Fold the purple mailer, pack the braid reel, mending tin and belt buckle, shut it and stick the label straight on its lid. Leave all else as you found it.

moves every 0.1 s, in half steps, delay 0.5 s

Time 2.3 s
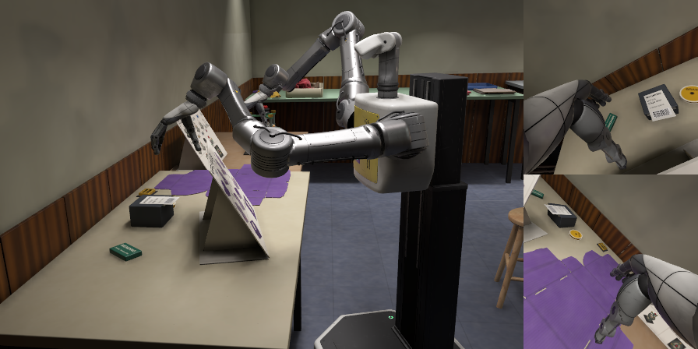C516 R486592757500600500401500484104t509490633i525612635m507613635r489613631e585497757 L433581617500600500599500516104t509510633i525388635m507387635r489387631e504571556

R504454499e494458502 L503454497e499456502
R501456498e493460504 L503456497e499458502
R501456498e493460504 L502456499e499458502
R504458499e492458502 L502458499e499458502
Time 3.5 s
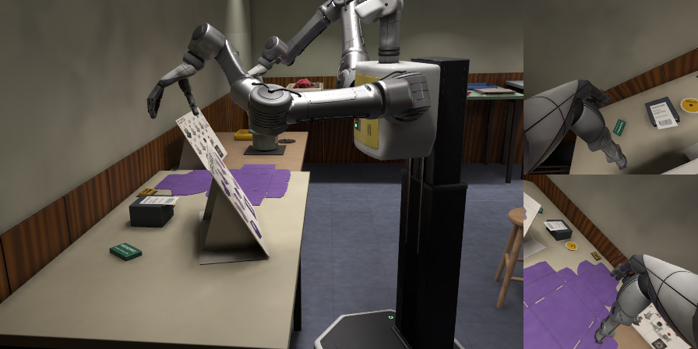C516 R486566757500600500401500484104t509490633i525612635m507613635r489613631e585471757 L433554617500600500599500516104t509510633i525388635m507387635r489387631e504545556

L503498497
hold
hold
hold
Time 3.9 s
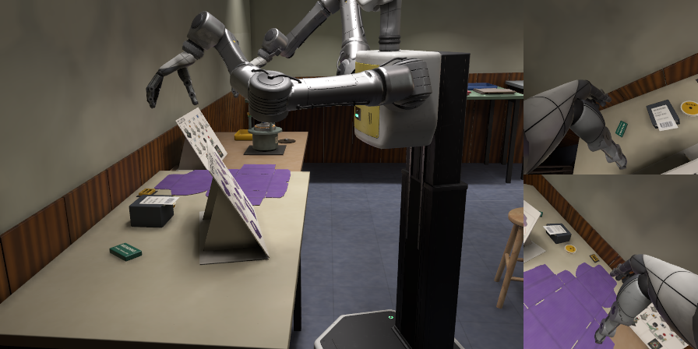C516 R486559757500600500401500484104t509490633i525612635m507613635r489613631e585463758 L433547617500600500599500516104t509510633i525388635m507387635r489387631e504538555

B500499499
B499494497
B498485494
R503500503 B496475490
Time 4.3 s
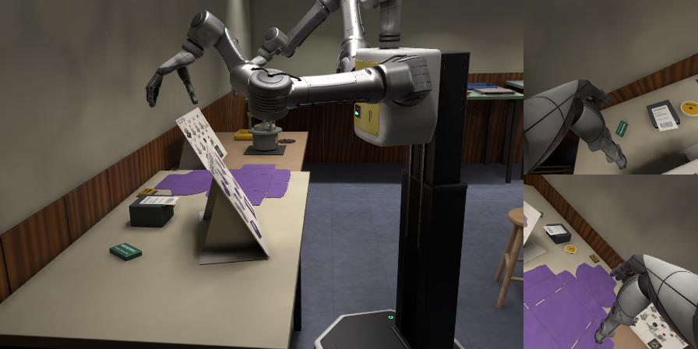C516 R486559757500600500401500484104t509490633i525612635m507613635r489613631e585463758 L433548617500600500599500516104t509510633i525388635m507387635r489387631e504538555

B495467486
B493459482
B492452479
B491446477
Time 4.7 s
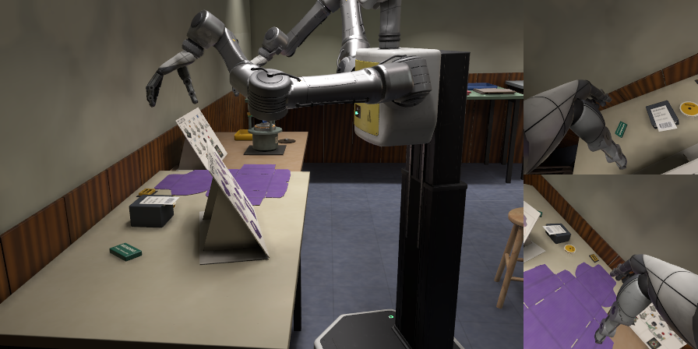C516 R488559761500600500401500485104t509490633i525612635m507613635r489613631e586463761 L433548621500600500599500515104t509510633i525388635m507387635r489387631e503537559

B491442475
B490438473
B489435472
B489435472
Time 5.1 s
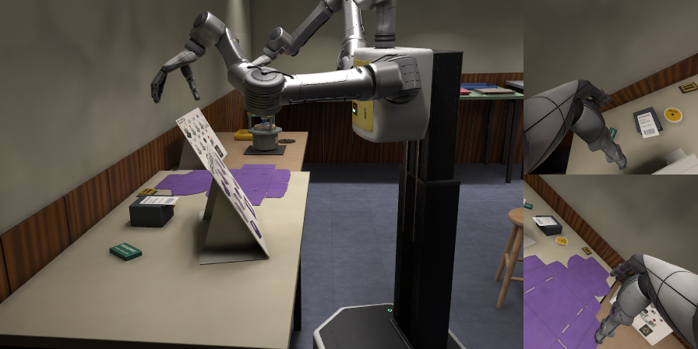C516 R494559786500600500400500490104t509490633i525612635m507613635r489613631e592463778 L432548650500600500600500510104t509510633i525388635m507387635r489387631e499537580

B490436472
B490437473
B490440474
B491445476
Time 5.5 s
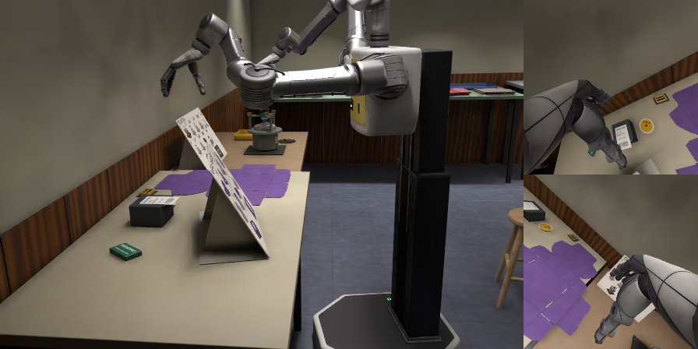C516 R504559816500600500400500497104t509490633i525612635m507613635r489613631e602463805 L433548684500600500600500503104t509510633i525388635m507387635r489387631e496537614

B492451479
B493458482
B495465485
B496474488
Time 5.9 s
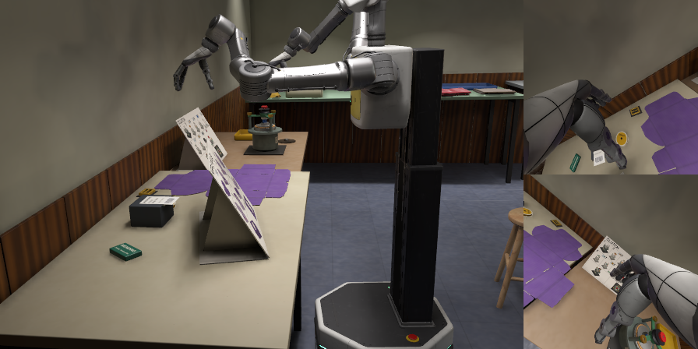C516 R518560850500600500400500505104t509490633i525612635m507613635r489613631e615463830 L437548724500600500600500495104t509510633i525388635m507387635r489387631e494537648

B497483493
hold
hold
hold
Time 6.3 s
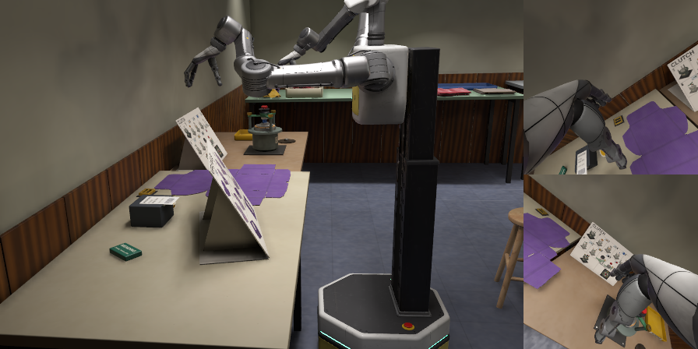C516 R530560872500600500401500510104t509490633i525612635m507613635r489613631e626463848 L442547751500600499599500490104t509510633i525388635m507387635r489387631e495538673

hold
hold
hold
hold
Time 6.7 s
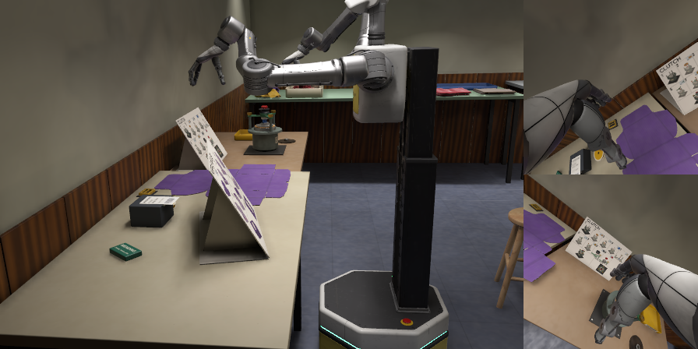C516 R533559878500600500401500511104t509490633i525612635m507613635r489613631e628463852 L444547757500600500599500489104t509510633i525388635m507387635r489387631e495538678

hold
hold
hold
hold
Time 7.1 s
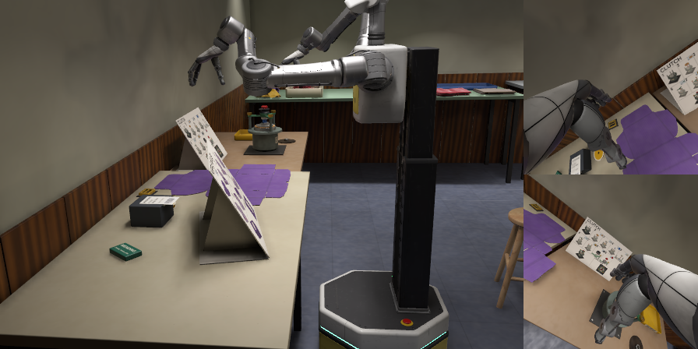C516 R533560878500600500401500511104t509490633i525612635m507613635r489613631e628463852 L444547758500600500599500489104t509510633i525388635m507387635r489387631e495537679

hold
R498500499501498502500
R487502500501496504500
R477504500502494508500
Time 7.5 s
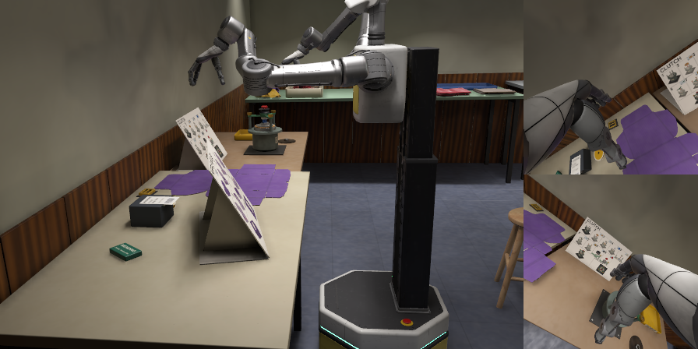C516 R533559877500600500401500511104t509490633i525612635m507613635r489613631e628463852 L443548757500600500599500489104t509510633i525388635m507387635r489387631e495537679

R466508504503492512500
R456512507505488515500e490542551
R446516508505486517500e484552559
R437520506506486521500e482564566
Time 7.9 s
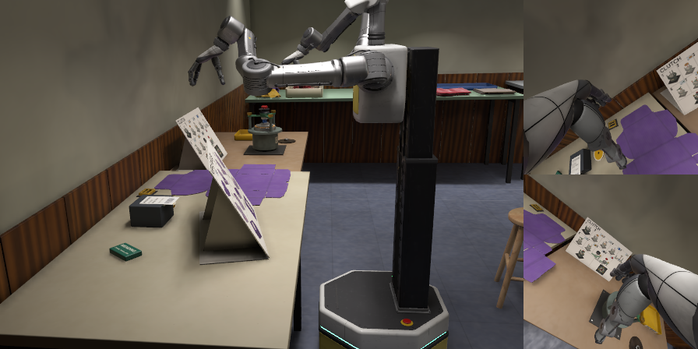C516 R531560877499600500401499510104t509490633i525612635m507613635r489613631e628464854 L444547757500600500599500489104t509510633i525388635m507387635r489387631e495537679

R426522505509486522500
R421526502509488522500
R416530500511488524500
R412536497511488524500
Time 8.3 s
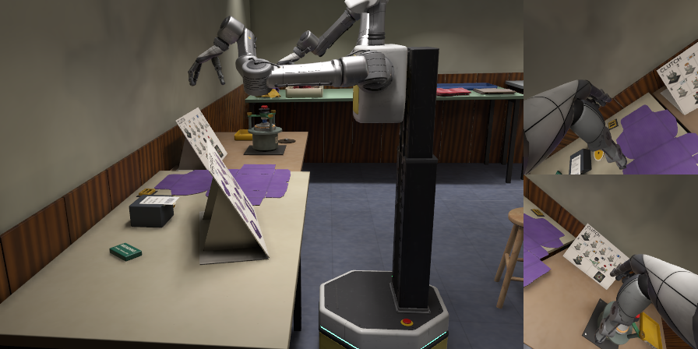C516 R522562879490599502401490502104t509490633i525612635m507613635r489613631e626472863 L443547757500600500599500489104t509510633i525388635m507387635r489387631e495537679

R410542491511490522500e453626568
R408546485509492518500
R409552473510492514500
R410558464511492509500e427644536
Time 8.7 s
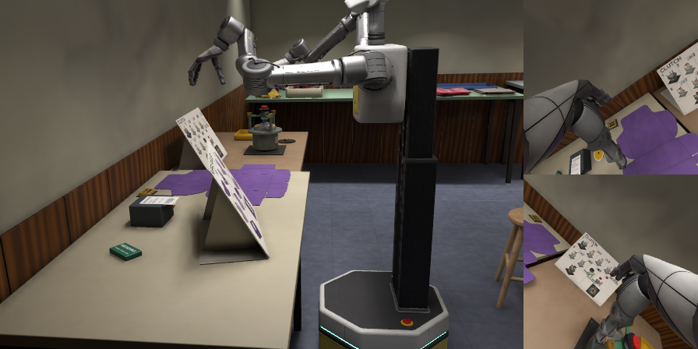C516 R505568881475597506403475492104t509490633i525612635m507613635r489613631e621488877 L443548757500600500599500489104t509510633i525388635m507387635r489387631e495537679

R413562451510490505500e421646523
R417564439509488502500e417644510 Le500500506
R424564426508486498500e413642494
R431564414505486496500e413632482
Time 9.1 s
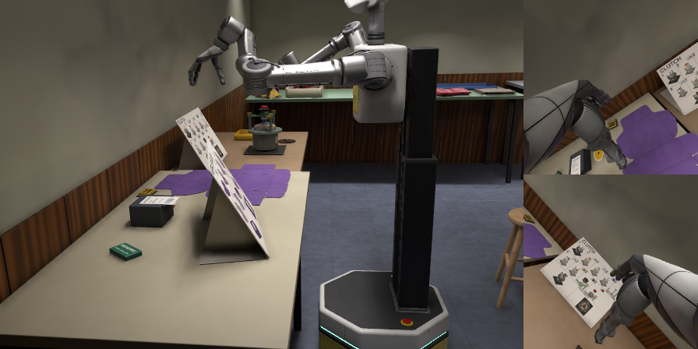C516 R486578879463592509408465484104t509490633i525612635m506613635r489613631e611513888 L443548757500600500599500489104t509510633i525388635m507387635r489387631e495537678

R436558402502484493500e412622470
R442548394498482492500e411610460
R448536386493480492500e413600451
R455526384491480490500e418584447
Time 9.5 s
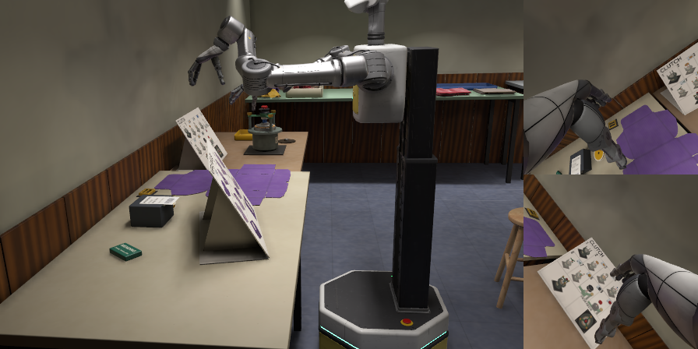C516 R468591868462592511410465474104t509490633i525612635m507613635r489613631e595541891 L443548757500600500599500489104t509510633i525388635m507387635r489387631e495538678

R464516384490478488500e420574442
R469506388489478491500e427560442
R477502394489480491500e436548446
R486496408490482493500e447534453
